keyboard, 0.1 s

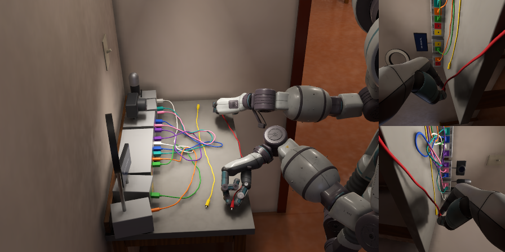R 97 1030 1609, -22 55 81, -98 -13 -18, 0, tips 20 45 153, 24 72 155, 9 54 83. L 104 1035 1057, -19 55 -81, 98 14 -14, 0, tips 19 -43 153, 24 -70 155, 8 -55 83. Base. Camera 1084, -2 57 82, 100 4 0

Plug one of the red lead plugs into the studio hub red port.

R> a7 r7 s13 k1 q3 l3 thumb -1 1 -1 index 0 -1 -1 L> a7 r6 s2 i1 e2 l2 thumb 0 -1 -1 middle 0 0 1
